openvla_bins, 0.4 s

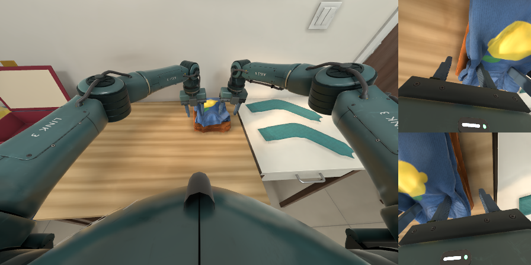R 141 -102 656, -8 66 74, 100 3 9, 65. L -17 -93 647, 9 66 75, 99 -10 -3, 58. Base. Head 0 49. Camera 1289, 0 -66 -75

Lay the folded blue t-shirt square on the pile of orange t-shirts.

130 127 128 128 128 128 149 123 127 127 128 128 128 133 128 128 128 128 128
